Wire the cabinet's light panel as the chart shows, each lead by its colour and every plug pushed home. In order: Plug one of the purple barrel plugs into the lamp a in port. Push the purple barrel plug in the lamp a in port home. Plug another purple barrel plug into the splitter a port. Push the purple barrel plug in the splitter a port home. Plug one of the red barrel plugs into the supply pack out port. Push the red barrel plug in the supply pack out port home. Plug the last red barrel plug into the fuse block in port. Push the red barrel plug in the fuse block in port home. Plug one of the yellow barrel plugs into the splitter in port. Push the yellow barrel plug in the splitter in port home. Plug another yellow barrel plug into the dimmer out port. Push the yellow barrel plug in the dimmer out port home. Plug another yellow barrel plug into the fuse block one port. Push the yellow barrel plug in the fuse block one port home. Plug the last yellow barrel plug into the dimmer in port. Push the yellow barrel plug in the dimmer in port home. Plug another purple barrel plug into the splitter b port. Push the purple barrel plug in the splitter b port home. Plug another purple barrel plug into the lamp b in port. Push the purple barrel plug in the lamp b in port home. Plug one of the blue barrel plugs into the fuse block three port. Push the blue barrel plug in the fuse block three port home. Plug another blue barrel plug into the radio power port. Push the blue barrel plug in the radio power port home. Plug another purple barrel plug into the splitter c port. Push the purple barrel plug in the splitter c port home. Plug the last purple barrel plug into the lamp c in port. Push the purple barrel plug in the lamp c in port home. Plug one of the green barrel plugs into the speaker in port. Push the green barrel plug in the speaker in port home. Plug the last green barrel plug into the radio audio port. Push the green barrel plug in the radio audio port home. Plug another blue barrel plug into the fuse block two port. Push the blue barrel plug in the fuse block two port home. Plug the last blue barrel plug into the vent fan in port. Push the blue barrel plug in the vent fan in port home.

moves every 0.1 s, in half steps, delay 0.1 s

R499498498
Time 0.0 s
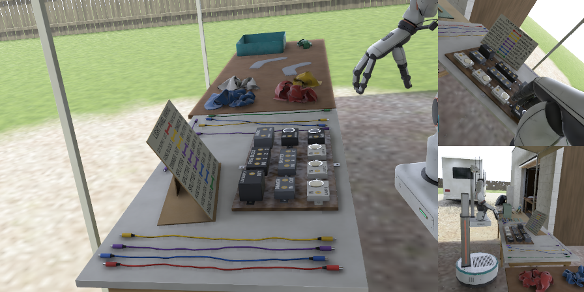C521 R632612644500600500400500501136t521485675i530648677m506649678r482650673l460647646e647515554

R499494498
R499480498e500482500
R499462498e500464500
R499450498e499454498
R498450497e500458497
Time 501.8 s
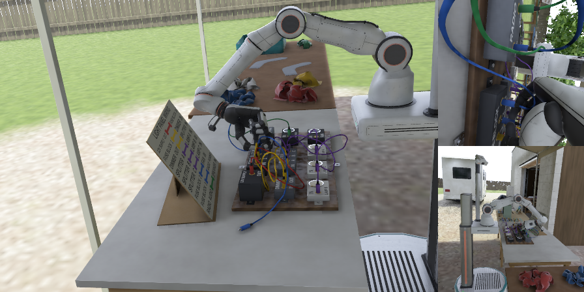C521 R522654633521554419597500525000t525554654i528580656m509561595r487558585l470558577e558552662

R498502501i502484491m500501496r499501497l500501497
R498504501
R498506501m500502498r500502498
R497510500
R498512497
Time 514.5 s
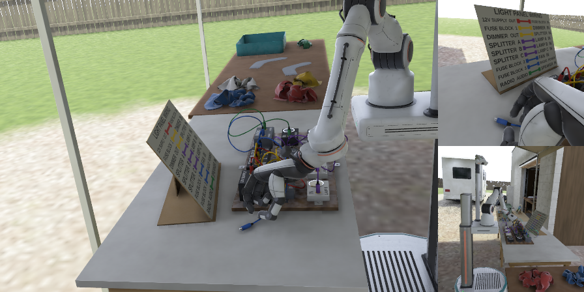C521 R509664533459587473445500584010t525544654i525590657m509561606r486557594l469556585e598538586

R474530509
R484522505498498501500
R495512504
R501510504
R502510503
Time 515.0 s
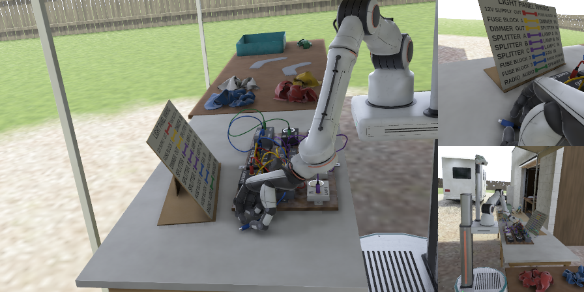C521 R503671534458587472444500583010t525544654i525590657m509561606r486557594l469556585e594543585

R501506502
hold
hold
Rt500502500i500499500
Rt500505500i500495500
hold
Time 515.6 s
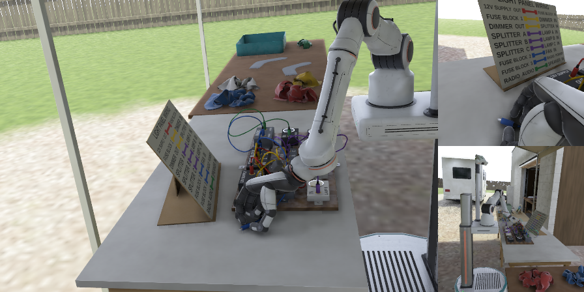C521 R503672534458586472444500583010t525544654i525589656m509561606r486557594l469556585e594544585

Ri500495500
Rt499502500i500495500
hold
Rt499502500i500495500
Rt499503500i500495500
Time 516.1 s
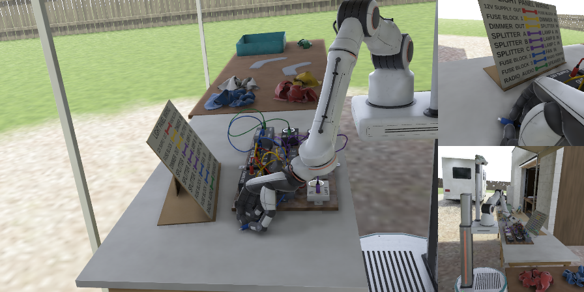C521 R503672534458586472444500583001t525549654i526582656m509561605r486557594l469556585e594544585

hold
Rt499499501i500501500
Rt500503499i501497498m500500499r500500499l501500499
Rt500507497i501493496m500500496r500500496l501500496
Rt501510496i502489495m500499495
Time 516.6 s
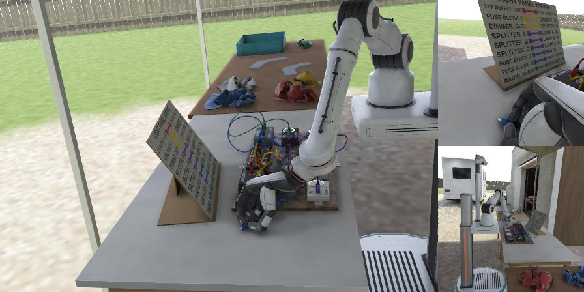C521 R503672534458586472444500583000t525551654i526579656m509561605r486557593l470556584e594544585

Rm500500495r500500496l501501496
Rm500500495r500500496l501501496
Rt501510496m500500495r500500496
Ri501491496m500500496r500501496l500501497
R501496502m500500496r500501496l500501497
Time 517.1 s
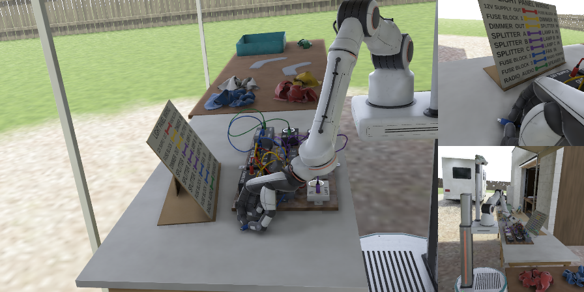C521 R503672534458586472444500583000t525552654i527578656m509561597r486557587l470557578e594544585

R501492502m500500496r500501496l500501497
R501486502m500500496r499501496l500501497
R502482503t500507497i501494497m500501496r499501497l500501497
R504476505t500505498i501495498r499501497
R506472505m500502498r500502498l500501498
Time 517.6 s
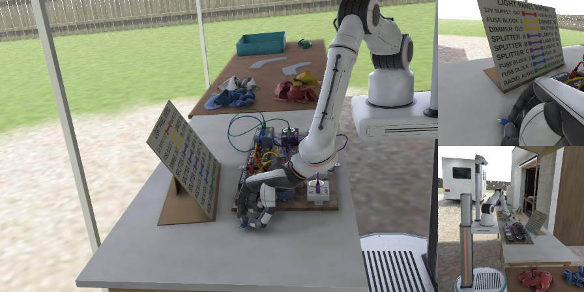C521 R503669535458586472444500583000t525552654i526577656m509562590r486558581l469559573e594543586

R509470506500500500500m500502499
R510476507r500502499
R506484505
hold
R501498502
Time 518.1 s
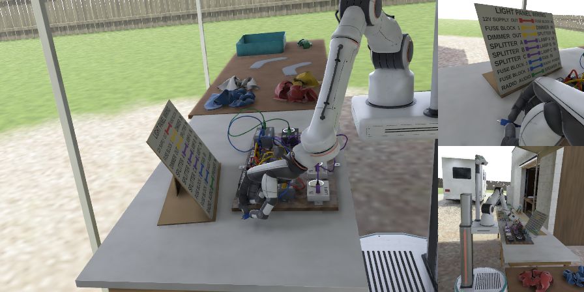C521 R505664536458587472444500583000t524551654i526578657m509564589r486560579l469560572e596537588

hold
R501496502
R506484501
R513466501
R524438500
R534416500
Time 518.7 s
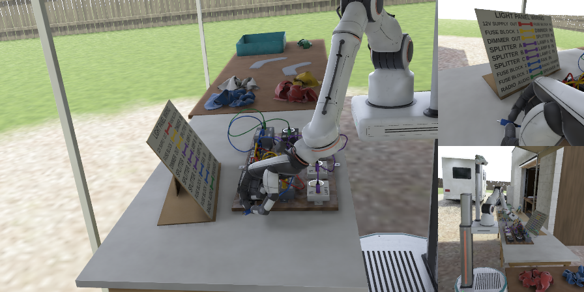C521 R506661535458586472444500583000t524551654i526578657m509564589r486560579l469560572e597535589

R540400501t501506498i501494497
R544396503t501507497i501493496
R543400508t501509497i502492496
R545398517500504497500t501510496i502491495
R547402530498508494500i502490495
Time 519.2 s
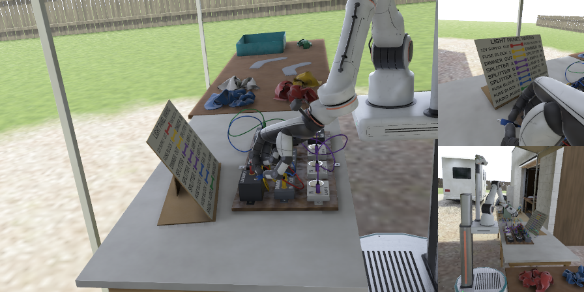C521 R518633536458586472444500583000t525552655i527578657m509564589r486560579l469560572e608519598

R548408542497512490500t501511495
R547418555497516485500r499501500
R547420565496518481500
R547428575495520479500
R545436581493522478500
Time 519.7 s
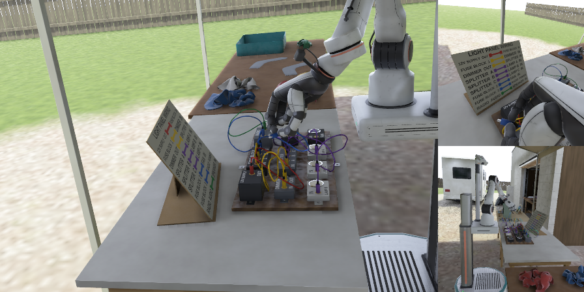C521 R531610550465590473456509589000t524552655i526578657m509564589r485561579l469560572e619504615

R542444585494524475500
R540450592493524473500
R538462593493524473500
R535468596493526473500
R530476592493528473500
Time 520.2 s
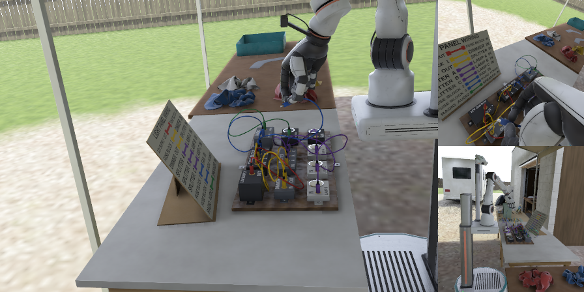C521 R543597573479594471480525595000t524552655i526578657m509564589r485561579l469560572e629496635

R527482592492528471500
R524488587490528473500
R522492585491528474500
R520496582490528475500
R518496576489530478500
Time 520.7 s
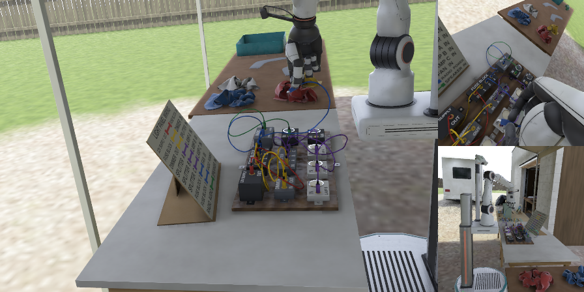C521 R551593596493593465511536593000t524552655i526578657m509564589r485561579l469560572e636495646

R518496576489530478500
R517496571487530479500
R518496569486530481500
R520498567486532481500t501509496
R518502561485530483500t501510495i502489494
